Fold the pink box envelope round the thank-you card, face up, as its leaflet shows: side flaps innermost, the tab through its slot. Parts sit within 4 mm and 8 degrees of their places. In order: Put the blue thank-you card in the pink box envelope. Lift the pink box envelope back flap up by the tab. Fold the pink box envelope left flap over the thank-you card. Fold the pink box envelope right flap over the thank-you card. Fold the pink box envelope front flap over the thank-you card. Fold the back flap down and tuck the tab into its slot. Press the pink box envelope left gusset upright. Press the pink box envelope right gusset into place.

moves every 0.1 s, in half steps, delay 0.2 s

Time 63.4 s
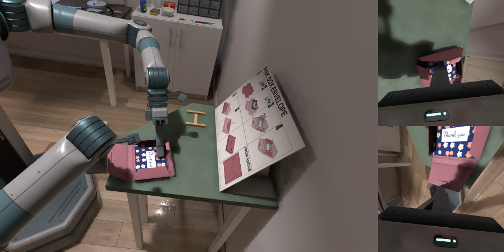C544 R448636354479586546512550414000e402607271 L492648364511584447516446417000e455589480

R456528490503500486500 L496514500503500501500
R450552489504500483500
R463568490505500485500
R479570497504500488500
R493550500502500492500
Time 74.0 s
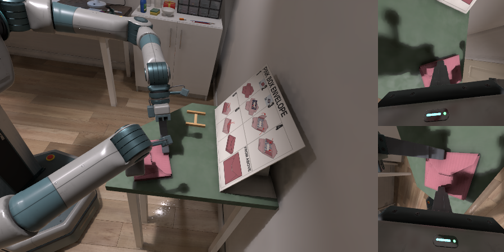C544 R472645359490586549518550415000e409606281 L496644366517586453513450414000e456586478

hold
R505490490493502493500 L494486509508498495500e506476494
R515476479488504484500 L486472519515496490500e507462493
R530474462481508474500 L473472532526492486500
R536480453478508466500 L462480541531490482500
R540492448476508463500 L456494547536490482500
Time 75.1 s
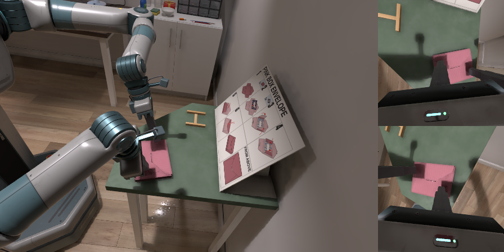C544 R483642345522593529523524406000e405600272 L486641378535592483515476404000e459574473

R526532469481506470500 L476536530530490483500e511502443
R513546487485506476500 L489546512521492489500e509514447
R503540505491504487500 L498538497513496494500e506518454
R498522515 L501520487
R496506517 L501506483
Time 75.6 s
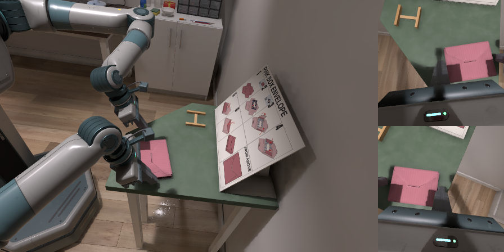C544 R490648338544589514521505402000e402604269 L480648384546588505520495402000e461575463

R495498515499500498500 L500498486
hold
hold
R500498496 L497498507
R501492483504500502500 L495492518497500499500
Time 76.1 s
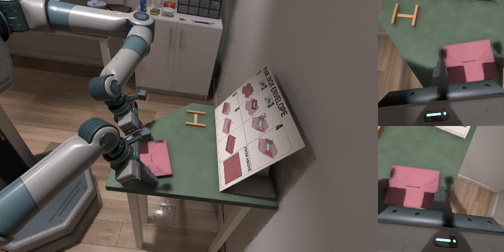C544 R490649340546588512520503402000e402605271 L481649382547588507520498402000e461575460

R504472469511500502500 L493472533489500498500
R506454461519500504500 L490454540481500496500
R505456471 L492458531
L495476518490500499500
R498492497503500501500
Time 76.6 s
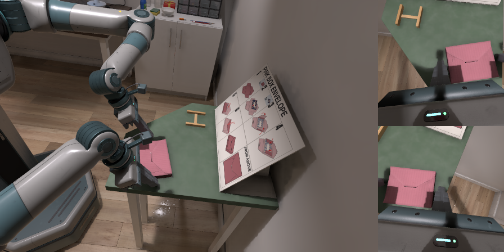C544 R491645335544588518520510403000e400603266 L480645387548588501520490402000e460574471

hold
hold
hold
hold
L496498500
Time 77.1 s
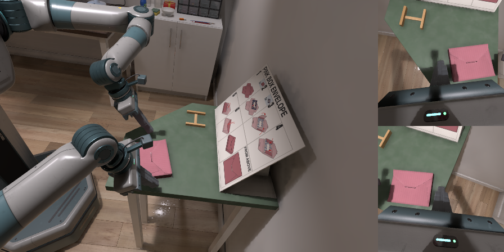C544 R491643334544588520520512403000e399603266 L480643388548588499520488403000e459573472

hold
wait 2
R492478472506498501540 L493480526496500498540
R484458446508498502540 L487460551492500498540e482478568
R475436424511500502540 L482438568489500498540
R466424424511500502540 L477426567487500499540
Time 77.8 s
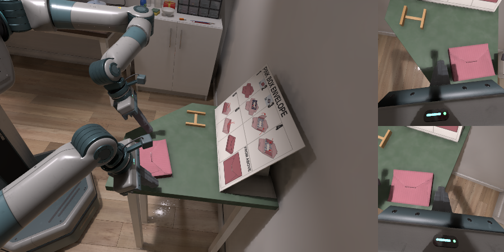C544 R490642332543588521520514403024e397602263 L479642390548588498520487403027e458572477

R460418426511500502540 L473418562490500499540
R456418431511500502540 L473416555490500499540
R458424442509498503539 L474422545493500500536e469458567
R463434453507500503500 L476434537493500500500
R474458471504500502500 L485458524
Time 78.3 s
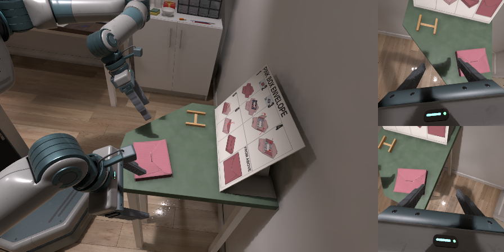C544 R483626316542586528520522404128e387595251 L474626404549586490519478404128e450564496

R486480485
hold
L500498500500500500500
hold
hold
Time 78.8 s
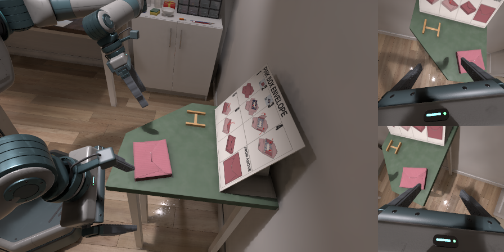C544 R479619311541586531520524405128e384592248 L472619407549586488519476405128e448561500

hold
hold
hold
hold
hold
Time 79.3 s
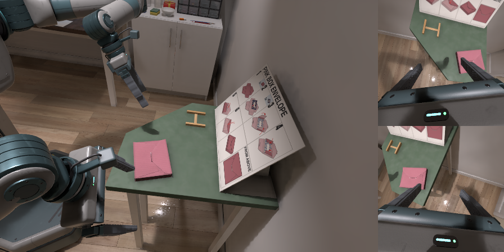C544 R479619311541586531520524405128e384592248 L472619407549586488519476405128e448561500

hold
hold
hold
hold
hold
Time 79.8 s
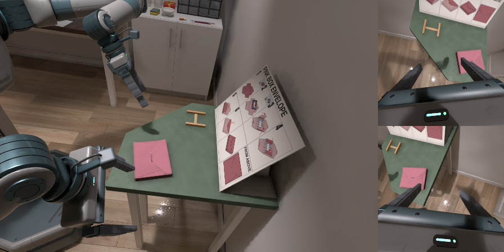C544 R479619311541586531520524405128e385592248 L472619407549586488519476405128e448561500

done
